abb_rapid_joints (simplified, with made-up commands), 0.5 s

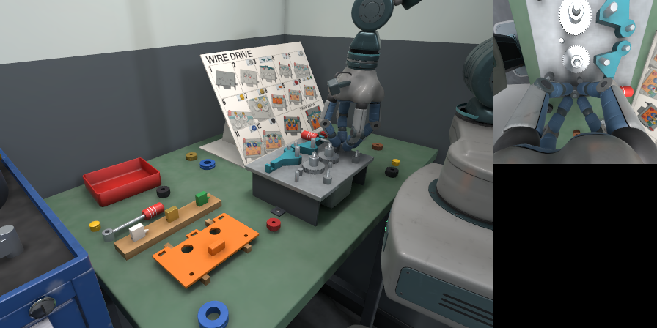R joints 83 -94 -9 142 0 44 66, 319 -117 99, 6 1 -100, 58 -81 2, 18, tips 0 -18 157, 19 0 157, 0 19 157, -18 0 156. Torso joints 573. Base. Camera 133 524 364, 52 -72 -45, -82 -58 -1
MoveAbsJ [83.2,-94.3,-9.0,142.0,-0.2,43.7,65.7], v10, fine, tool0;
g_MoveTo 18.3;
Set_thumb [0.0,-18.2,156.6];
Set_index [18.7,0.0,156.8];
Set_middle [0.0,19.1,157.3];
Set_ring [-18.5,0.0,156.4];
Set_torso [572.7];
Set_base [0.0,0.0,0.0];

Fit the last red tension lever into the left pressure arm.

MoveAbsJ [81.9,-104.5,-4.5,125.4,0.7,56.1,63.2], v200, fine, tool0;
g_MoveTo 23.5;
Set_thumb [0.0,-21.5,157.6];
Set_index [23.0,0.0,157.3];
Set_middle [0.0,21.1,156.8];
Set_ring [-21.3,0.0,157.3];
